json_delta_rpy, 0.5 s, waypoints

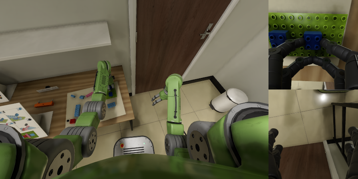R 387 -246 102, 0 0 -100, 0 100 0, 126, tips 18 -74 147, 18 74 147, -18 74 147, -18 -74 147. L 595 157 39, 0 0 -100, 98 18 0, 24, tips 19 19 146, 18 -22 146, -18 -5 140, -18 5 140. Base. Camera 100 -6 782, 52 -5 -86, -9 -100 0

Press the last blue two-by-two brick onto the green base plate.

{"right": {"position": {"x": -0.1, "y": -0.1, "z": 0.2}, "rotation": {"roll": -0.2, "pitch": 0.0, "yaw": 0.0}}, "left": {"position": {"x": -2.0, "y": 0.2, "z": -18.0}, "rotation": {"roll": 0.0, "pitch": 0.1, "yaw": 0.0}, "grip": 0.08, "thumb": {"thumb_x": -0.1, "thumb_y": -33.1, "thumb_z": -17.7}, "index": {"index_x": 0.0, "index_y": 46.3, "index_z": -27.9}, "middle": {"middle_x": 0.0, "middle_y": 25.3, "middle_z": -17.6}, "ring": {"ring_x": 0.0, "ring_y": -25.3, "ring_z": -17.6}}, "base": {"forward": -0.1, "left": 0.3, "turn_left": 0.0}}
